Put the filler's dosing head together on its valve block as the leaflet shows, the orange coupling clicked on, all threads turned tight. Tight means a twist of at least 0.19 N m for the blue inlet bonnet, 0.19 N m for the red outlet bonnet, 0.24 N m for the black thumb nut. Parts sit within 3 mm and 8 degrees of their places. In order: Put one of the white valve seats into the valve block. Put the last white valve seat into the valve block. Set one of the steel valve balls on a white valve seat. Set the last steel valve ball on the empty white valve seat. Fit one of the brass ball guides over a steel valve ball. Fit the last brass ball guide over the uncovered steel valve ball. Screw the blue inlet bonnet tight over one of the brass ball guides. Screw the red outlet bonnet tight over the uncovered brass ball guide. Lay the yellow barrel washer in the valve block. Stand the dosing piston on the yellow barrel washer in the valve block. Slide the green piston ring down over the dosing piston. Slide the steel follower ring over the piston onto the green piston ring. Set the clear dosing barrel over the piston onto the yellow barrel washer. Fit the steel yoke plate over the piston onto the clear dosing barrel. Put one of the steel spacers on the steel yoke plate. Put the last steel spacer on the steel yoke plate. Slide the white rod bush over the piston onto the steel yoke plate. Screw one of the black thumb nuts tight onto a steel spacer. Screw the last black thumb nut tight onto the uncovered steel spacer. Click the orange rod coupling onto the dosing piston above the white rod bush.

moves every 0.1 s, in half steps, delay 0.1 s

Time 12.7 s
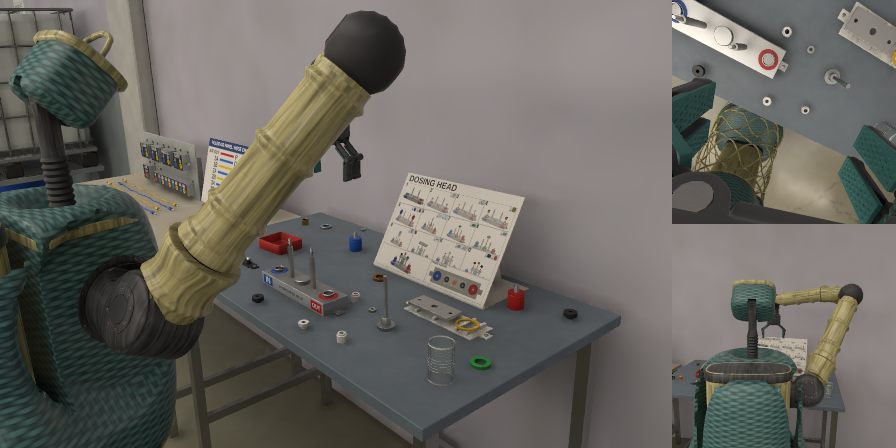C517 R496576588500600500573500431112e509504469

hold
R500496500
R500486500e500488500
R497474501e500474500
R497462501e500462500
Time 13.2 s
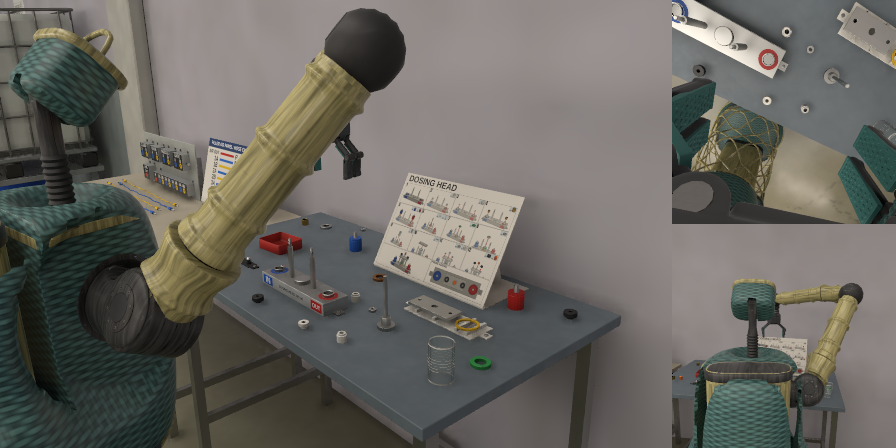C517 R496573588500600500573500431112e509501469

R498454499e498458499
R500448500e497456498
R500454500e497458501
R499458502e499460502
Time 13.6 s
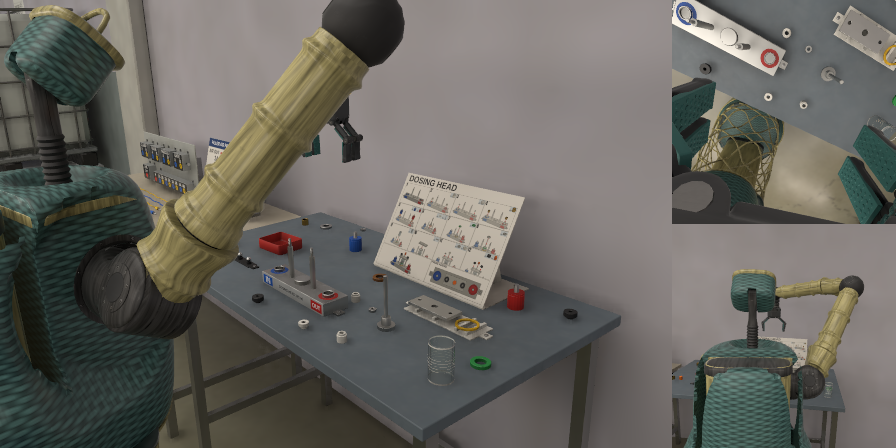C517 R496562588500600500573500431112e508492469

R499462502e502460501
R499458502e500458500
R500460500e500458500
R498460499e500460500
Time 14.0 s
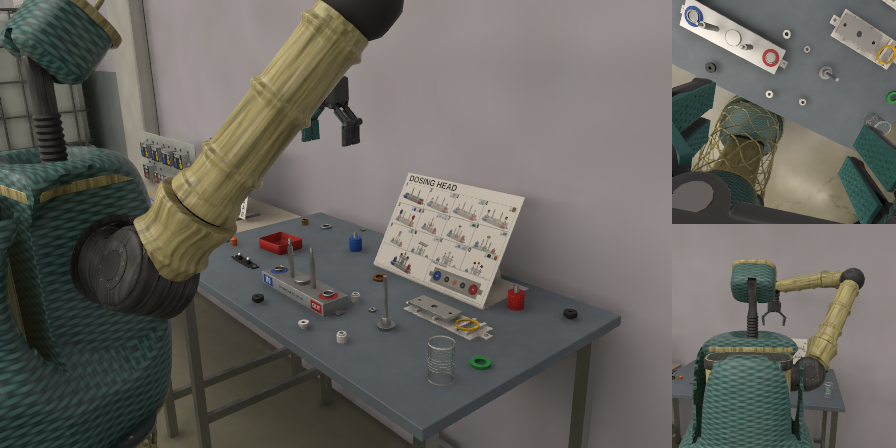C517 R496554588500600500573500431112e508483469

R500458500e500460500
R500458500e500460500
R499460502e500460500
R497462501e500460500
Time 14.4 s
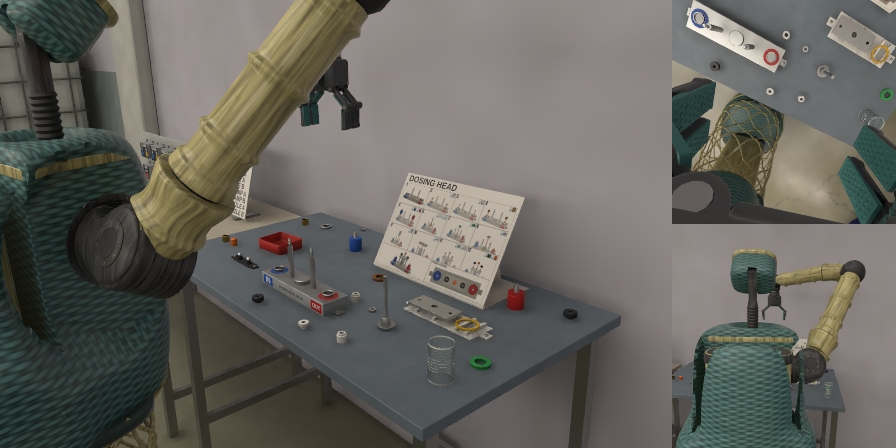C517 R496545588500600500573500431112e508475469

R499462502e500460500
R500462500e500460500
R500460500e500460500
R498464499e502462501
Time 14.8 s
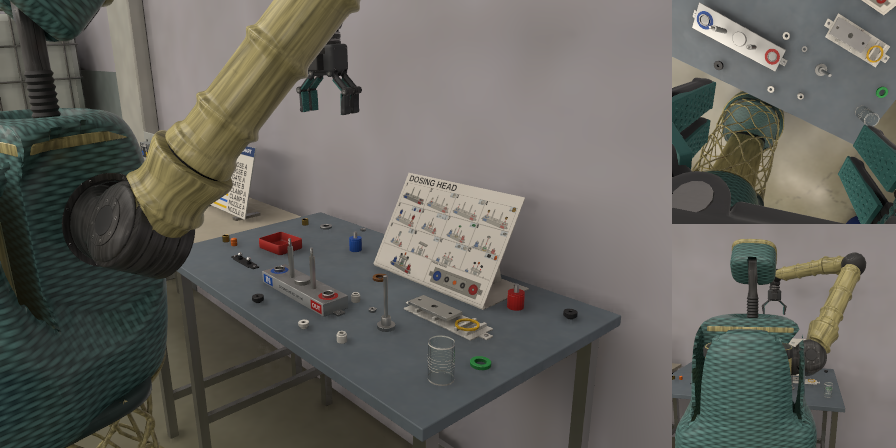C517 R496536588500600500573500431112e508466469

R497474501e504466500
R499488502e503480502
hold
hold
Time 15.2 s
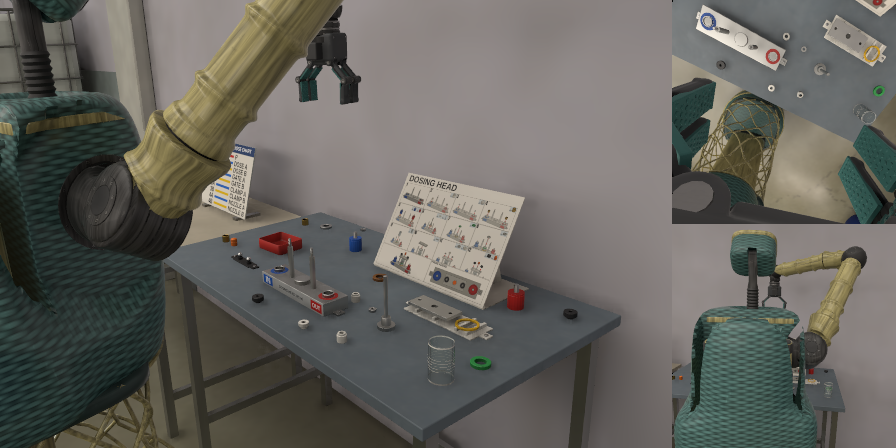C517 R495533588500600500573500431112e509461469

hold
hold
hold
B500500503
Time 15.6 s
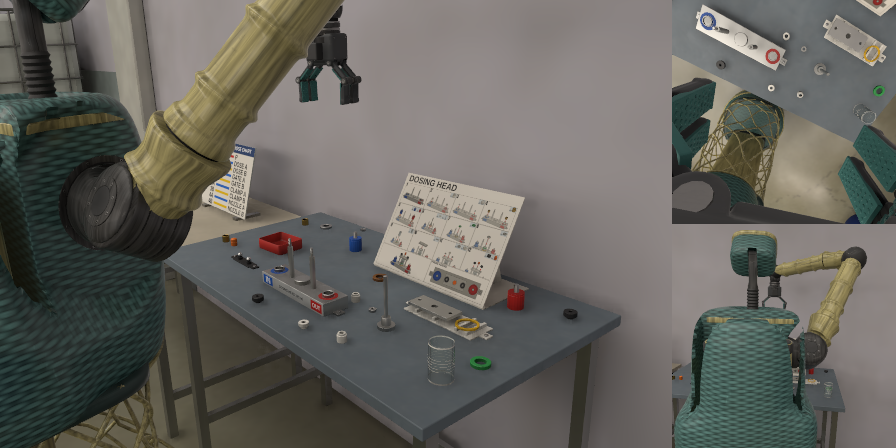C517 R495533588500600500573500431112e509461469

B500500509
B500500518
B500500526
B500500534
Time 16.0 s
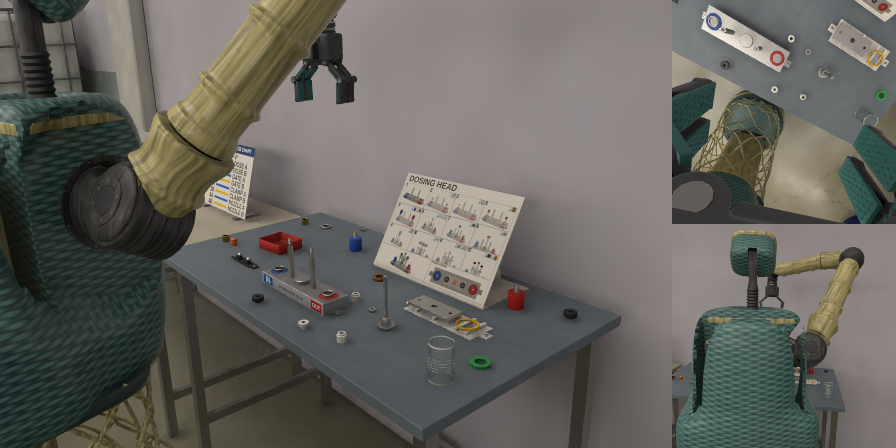C517 R492533592500600500575500434112e509461473

R496498502 B500500542
B500500550
B500500556
R498500503 B500500562
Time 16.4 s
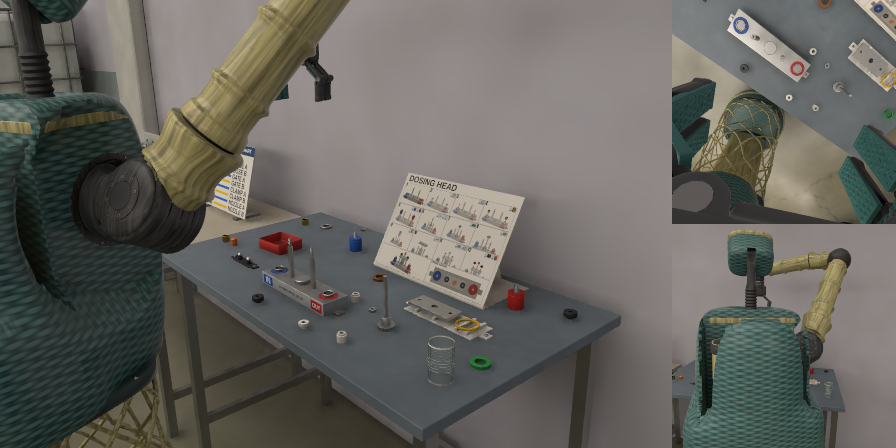C517 R475533610500600500585500447112e510461496

B500500568
B500500573
B500500577
B500500580
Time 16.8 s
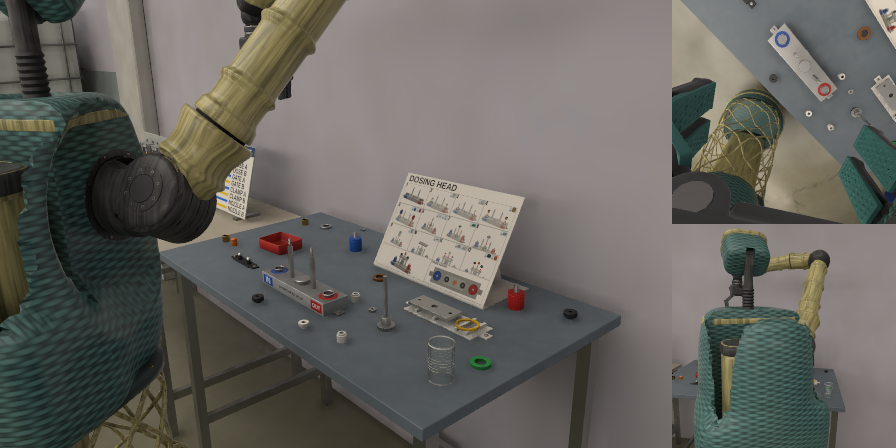C517 R447533630500600500594500466112e506461527

B500500581
B500500583
B500500584
R496500500 B500500583
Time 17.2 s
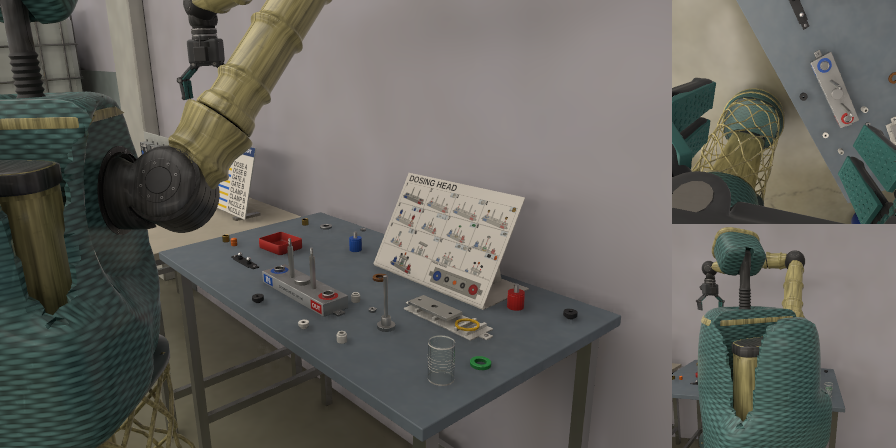C517 R415533644500600500599500487112e497461551

B500500582
B500500580
B500500576
R501498498 B500500572
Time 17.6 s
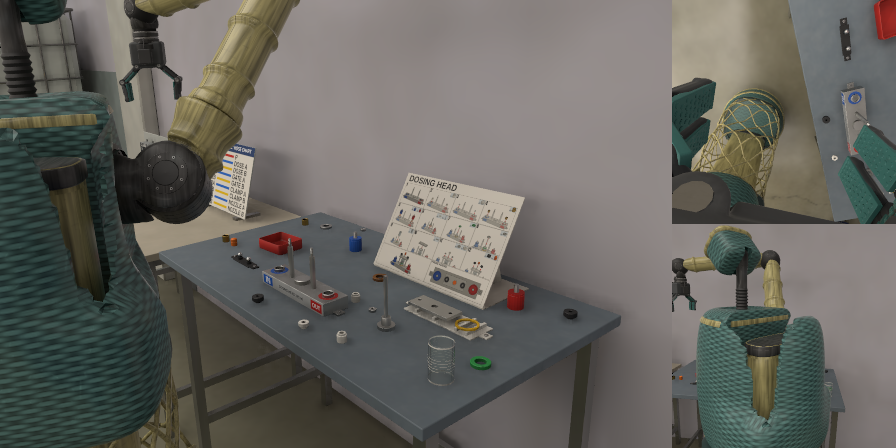C517 R372533650500600500599500514112e473461586

B500500568
B500500562
B500500555
B500500549
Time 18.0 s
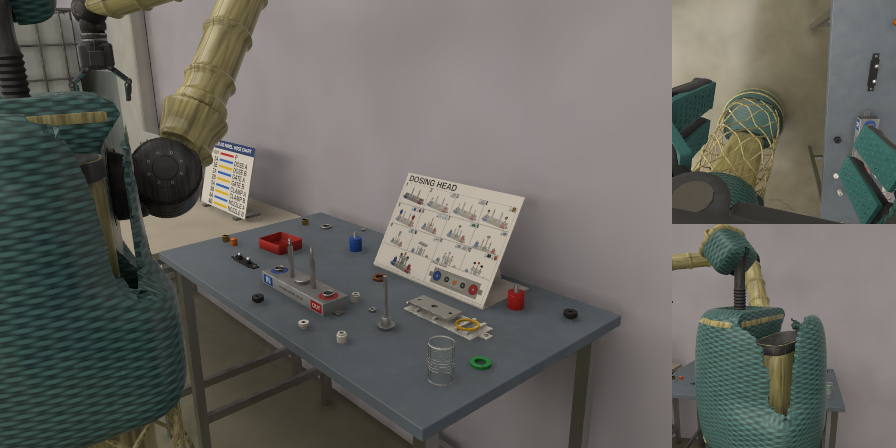C517 R345533648500600500595500531112e458461601

R503500499 B500500542
B500500534
B500500526
R503498499 B500500517
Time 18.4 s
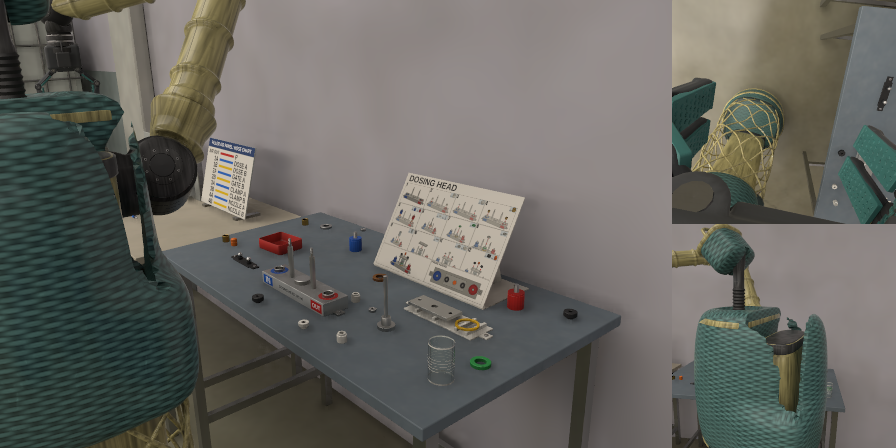C517 R327533644500600500591500542112e443461611

B500500509
B502500502
B508500498
B517500496
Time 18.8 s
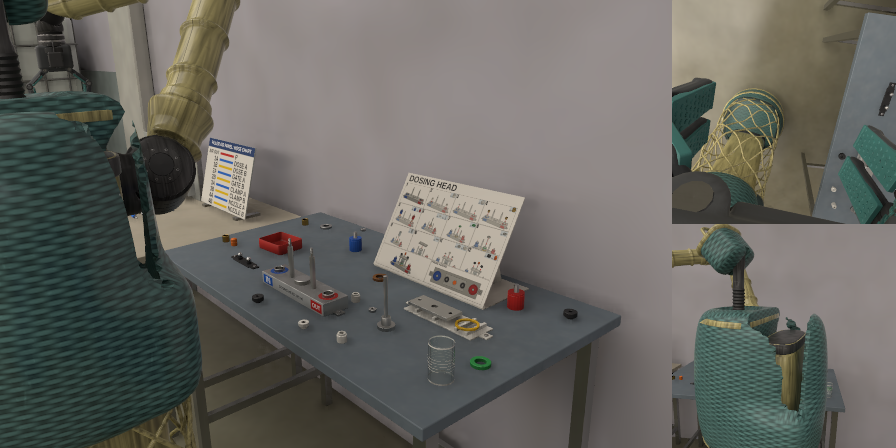C517 R324533644500600500590500544112e439461614

B525500494
B532500492
B540500491
B547500490
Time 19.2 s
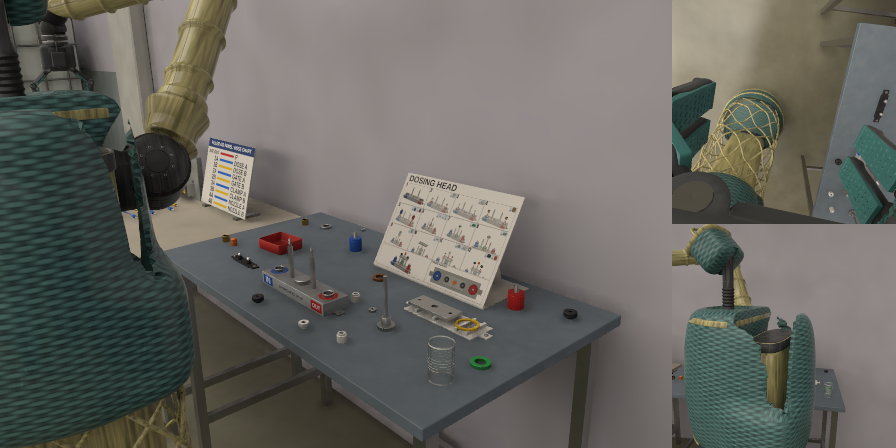C517 R321533657500600500591500542112e436461626

B552499488
B557499487
R502500501 B562499488
B566499488
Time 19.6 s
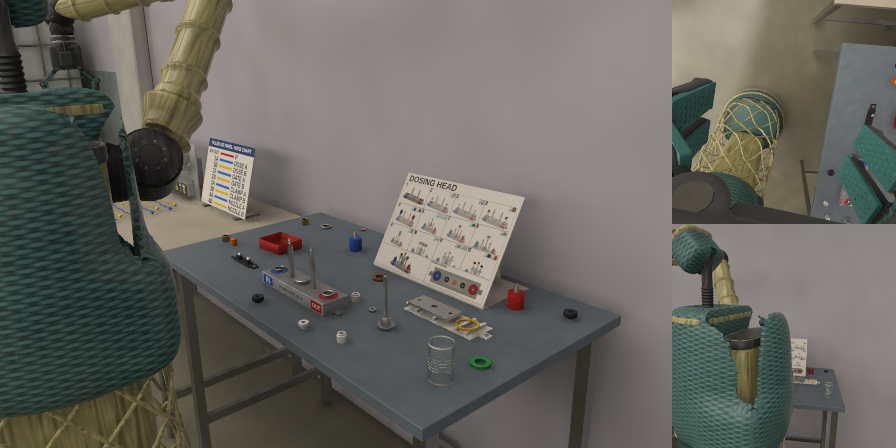C517 R317533681500600500592500538112e431461645

B567499487
B569499486
B569499486
B568499486
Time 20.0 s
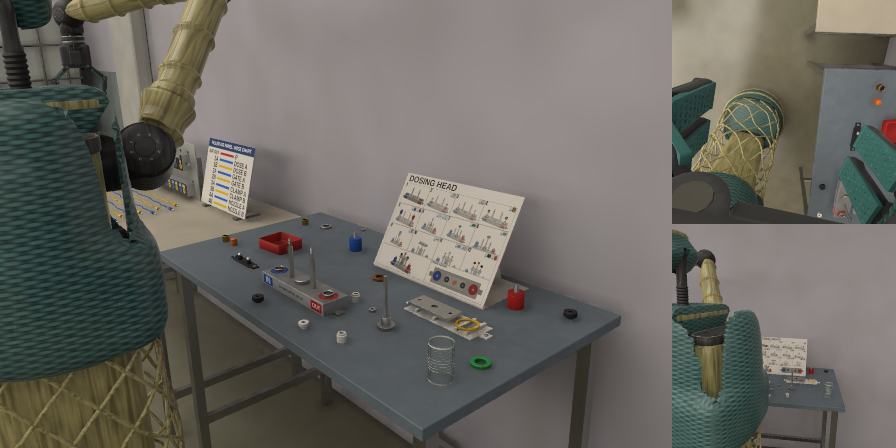C517 R312533710500600500594500535112e425461669

B565499487
B562499488
B559499488
B554499489
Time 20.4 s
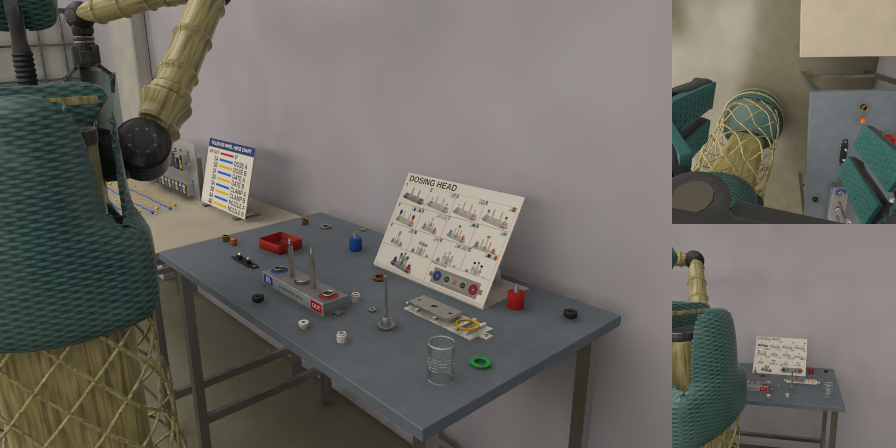C517 R310533737500600500595500531112e421461691

B548500491
B542500492
B535500492
B526500494
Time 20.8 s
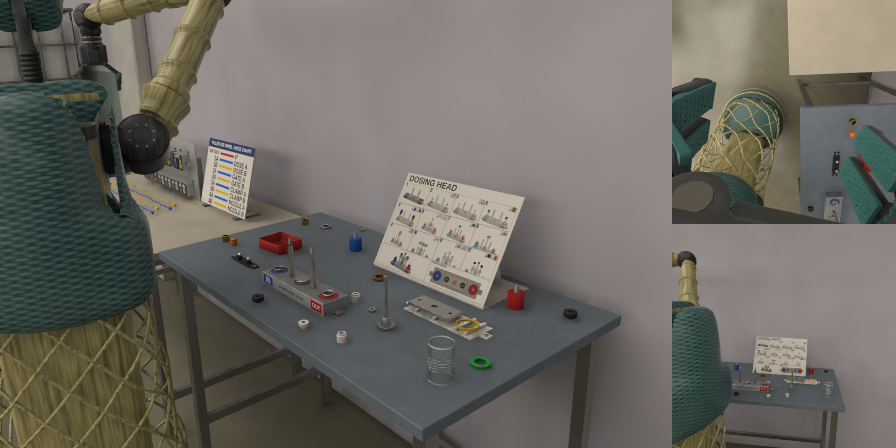C517 R308533756500600500596500528112e418461707

R500498496 B519500496
B511500497
B503500497
B500500493
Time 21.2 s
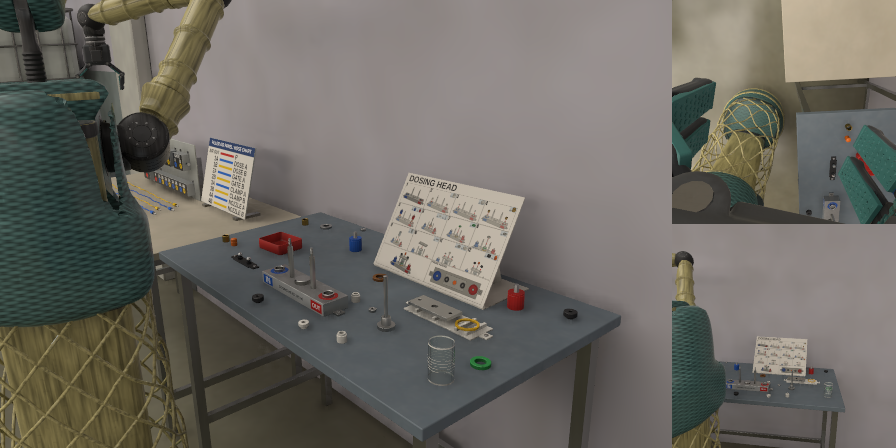C517 R308533761500600500596500527112e417461711

B499500484
B499500475
R503502502 B500500467
R503500499 B500500459
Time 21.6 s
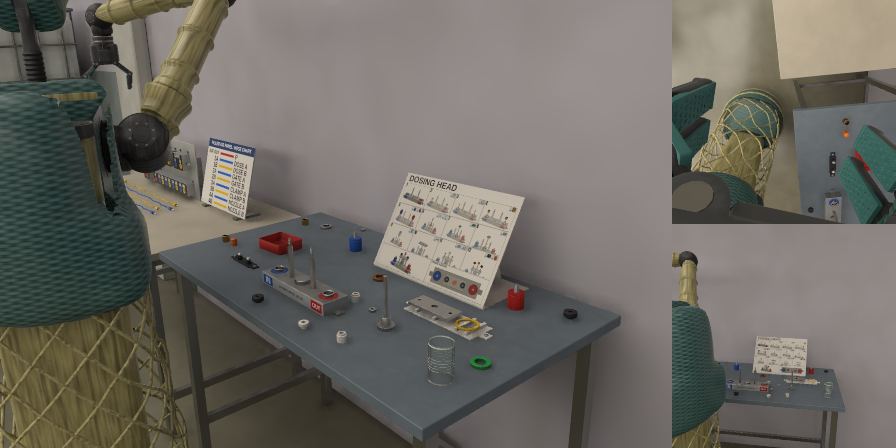C517 R317533761500600500597500522112e422461707

B500500451
R502498497 B500500444
B500500438
B500500433
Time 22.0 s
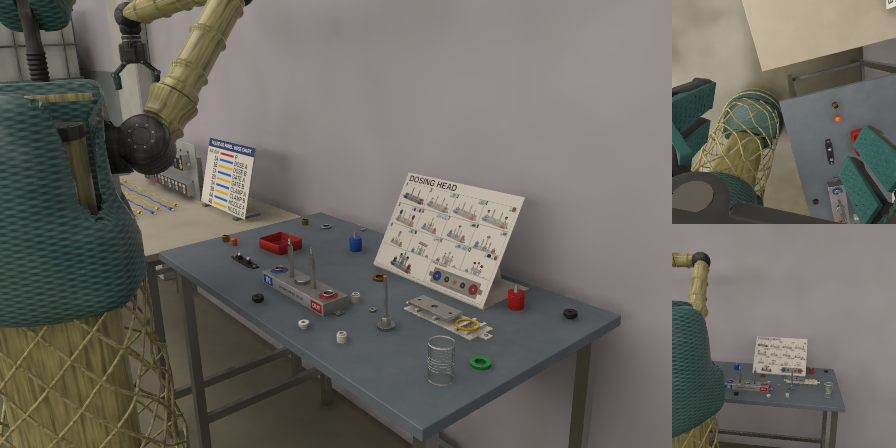C517 R345533761500600500600500505112e440461687

B500500428
B500500424
B500500420
B500500418
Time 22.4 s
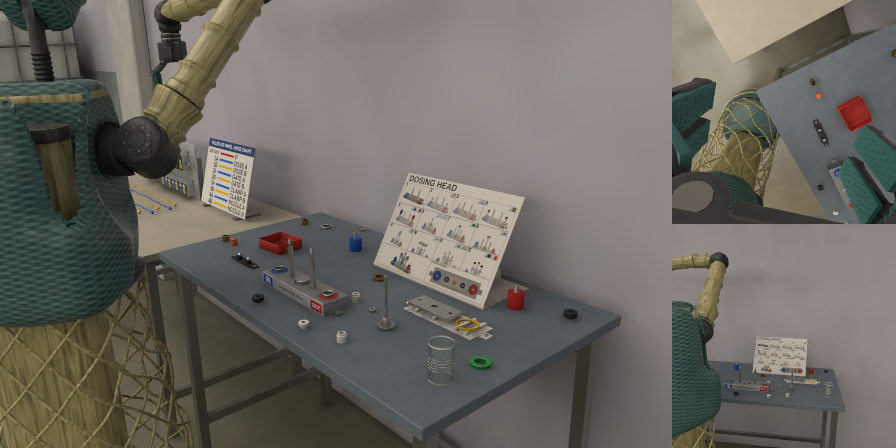C517 R380533752500600500598500482112e456461659

B500500417
B500500418
R498498499 B500500417
B500500419
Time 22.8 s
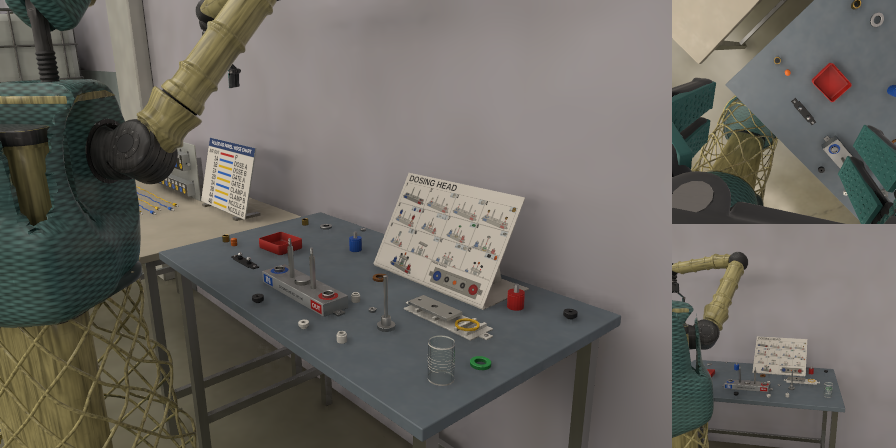C517 R412533737500600500592500461112e464461634

B500500422
B500500426
B500500430
B500500435
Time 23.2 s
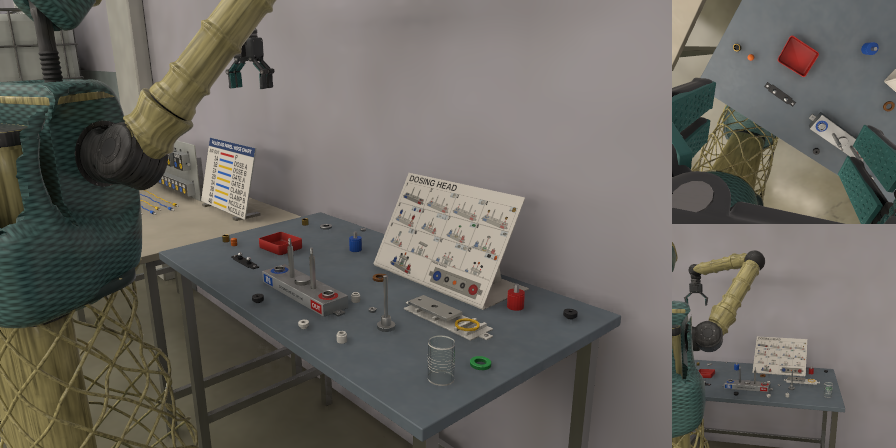C517 R443533711500600500579500439112e468461594

B500500441
R499500502 B500500447
R498500503 B500500455
B500500463
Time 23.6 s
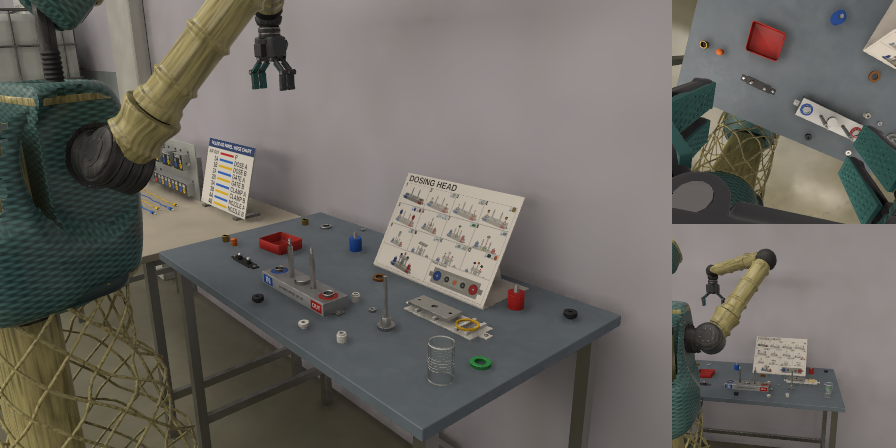C517 R459533691500600500568500427112e464461571

B500500471
R498500503 B500500479
B500500488
R497500505
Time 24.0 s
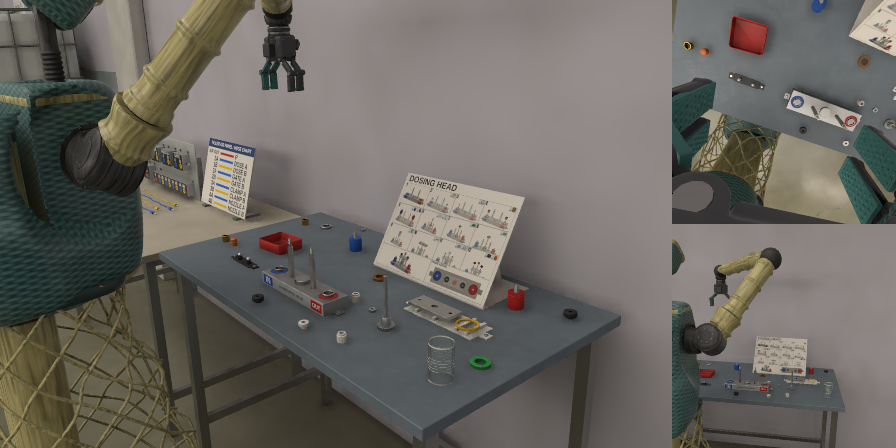C517 R464533682500600500563500423112e462461563

hold
hold
hold
hold
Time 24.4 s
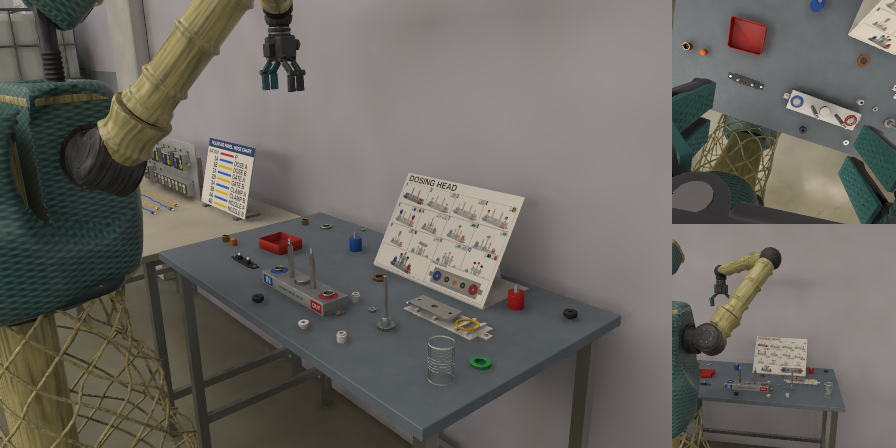C517 R464533683500600500563500423112e462461563

R499508490
R500518477500502500500
R505534454500504500500
R507548434500506500500e511520439
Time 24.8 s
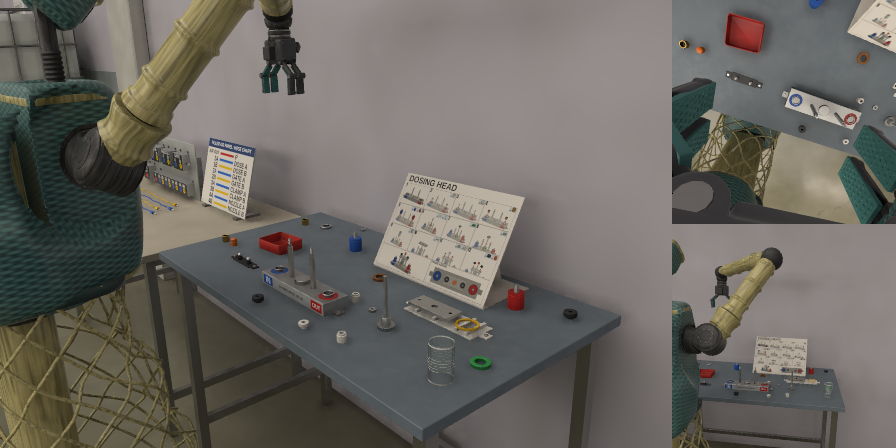C517 R465537678500600500562500422112e462462558

R506560420500508500500e514528427
R508566414500508500500e512532421
R507568415500508500500e512536421
R506570417499508502500e512538426
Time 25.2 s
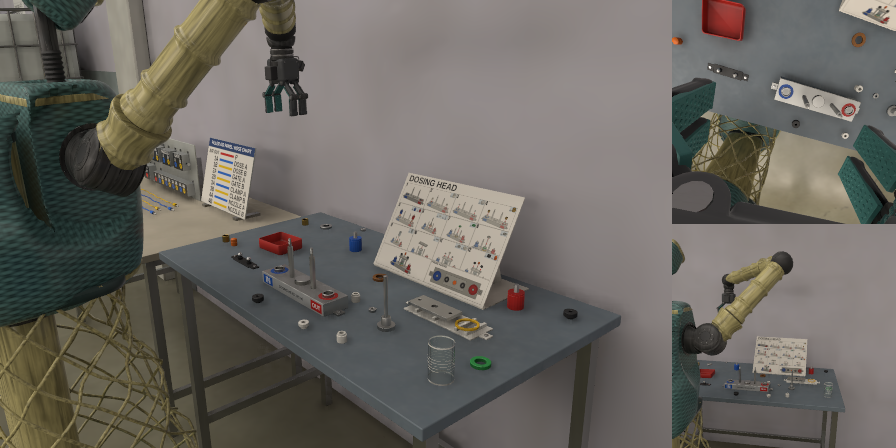C517 R467551660500600501558500418112e466469541

R507572418497508501500e509540426
R508576416498508499500e509546426
R507576418498508499500e508550425
R506574420500508500500e507552427
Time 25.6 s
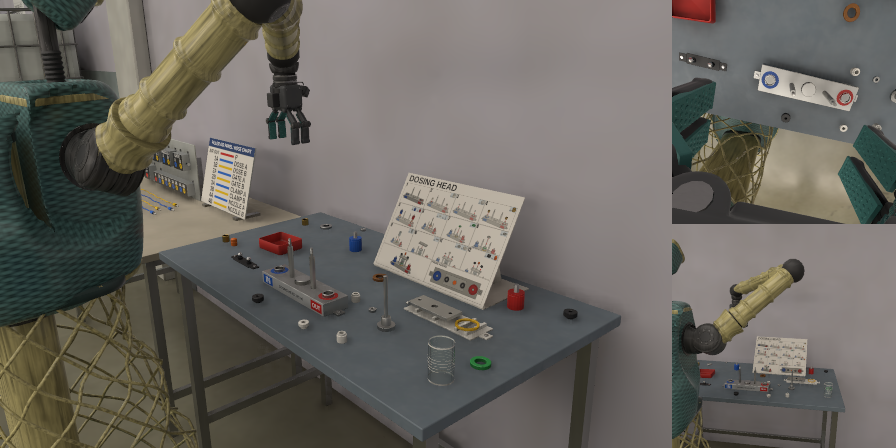C517 R469567642500600501552500415112e468479525

R505574421499506502500e506556429
R505572426497506501500e509564431
R504562439498506499500e518584436
R503550453498504499500e525598443
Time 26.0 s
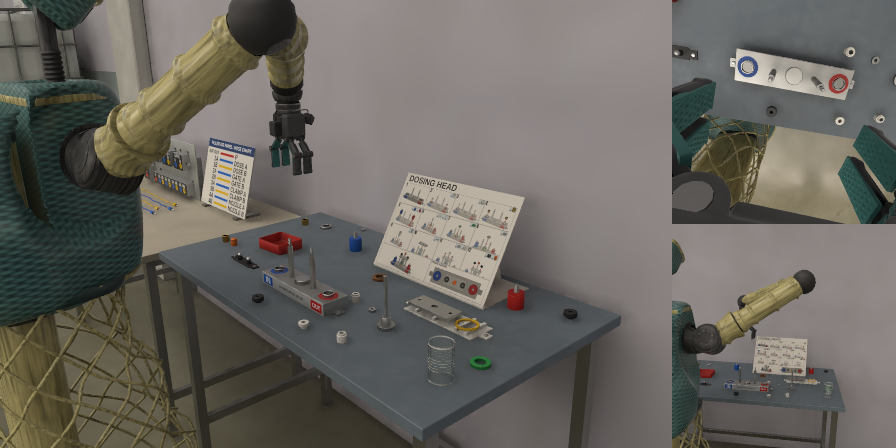C517 R470582626500600501548501412112e471495509

R503536467498504499500e520580459
R502522480e512550477
Re506522490
hold
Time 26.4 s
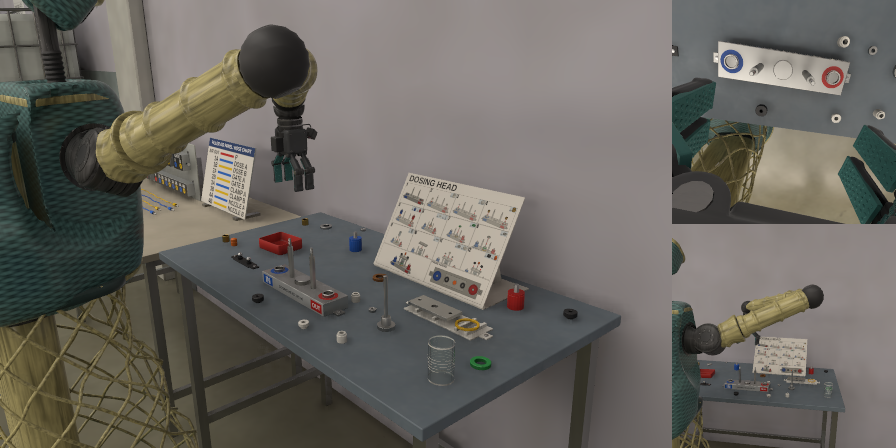C517 R471588621500600500547500412112e474508503

hold
hold
R501494498
R503488499500500500460
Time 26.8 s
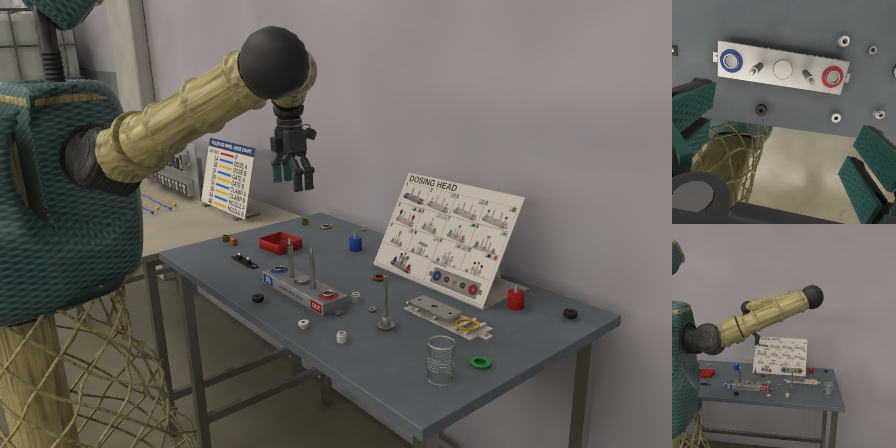C517 R471587621500600500547500412112e474507502

R511498497500498500460
R522518495500498500460
R537544489500496500460
R550562483500496500468
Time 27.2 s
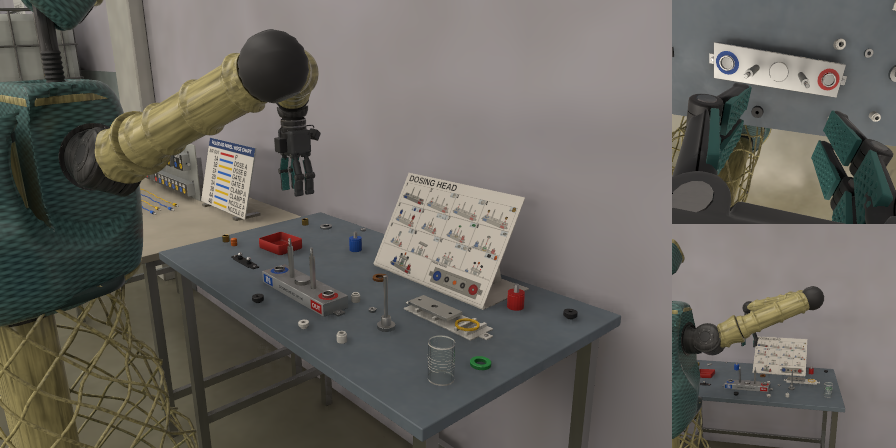C517 R476591620500600500548500412057e474510501

R556572480500496500500e512544488
R559576480500494500500e512544491
R561578481500494500500e513542494
R561582481499494497500e513536498
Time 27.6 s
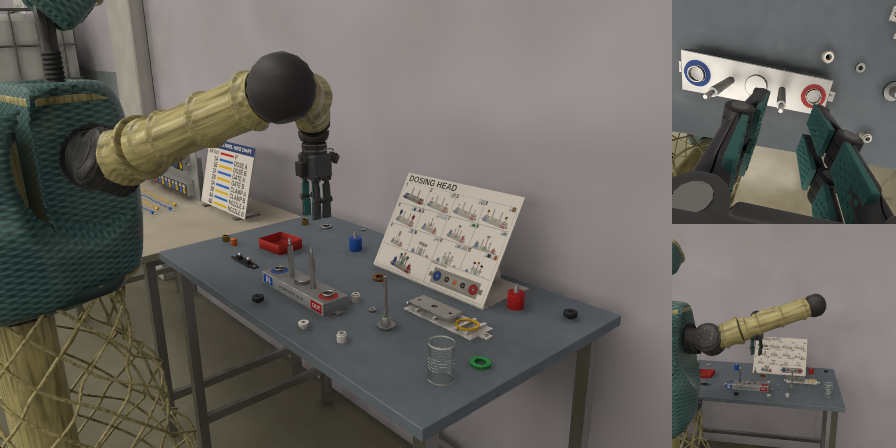C517 R489607615499600500552501414037e477519500

R558584481499494497500e514532504
R553584483e515528507
R547586484501496498500e516526512
R543590486501494498500e517520518
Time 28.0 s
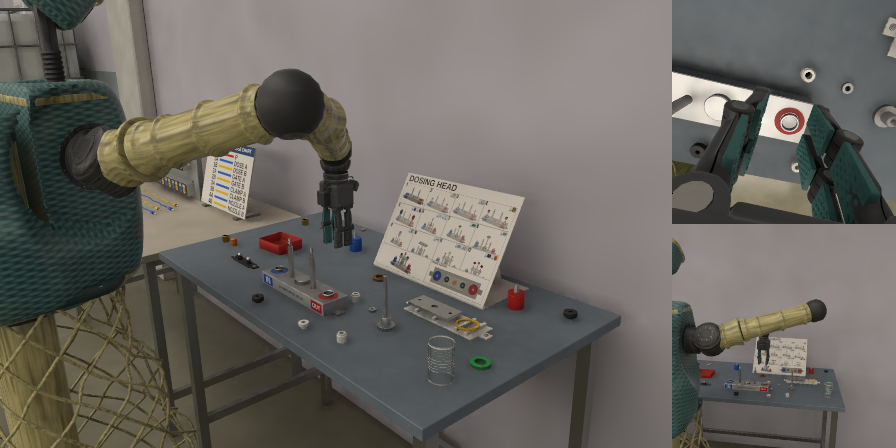C517 R499623612499600500554500416037e479524501

R539590489e520518521
R535586488499498497500e521518524
R526572492501498498500e517512522
R514556497501498498500e515512521
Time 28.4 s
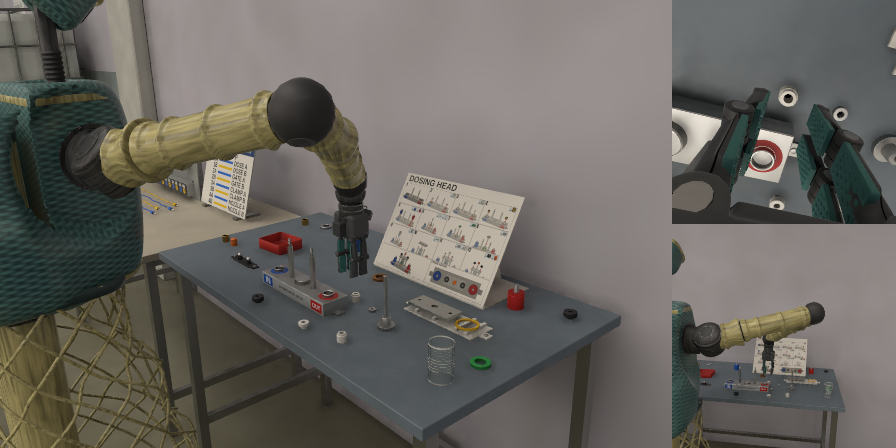C517 R508644609499600500557500418037e485529507

R505538499
R500524500
R499510502
hold
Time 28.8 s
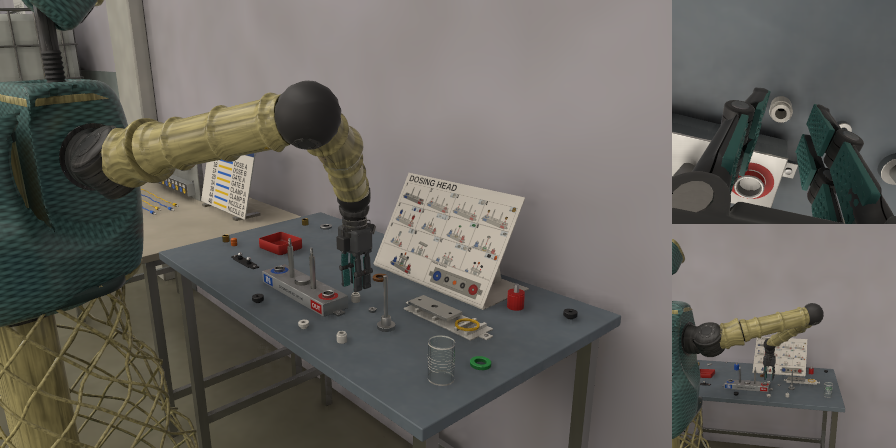C517 R509651609500600500557500418037e486530509

hold
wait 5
R497504501
R496512502
R496524502
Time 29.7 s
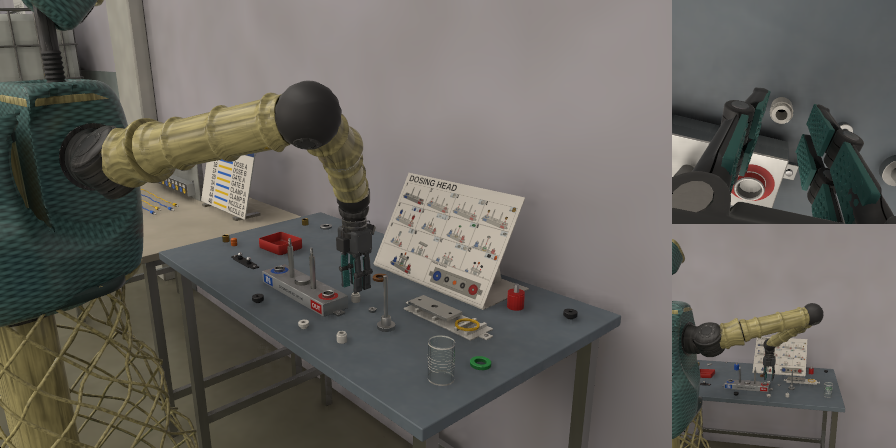C517 R509652609500600500557500418037e487530510

R498532503
R499528502
R499518502
hold
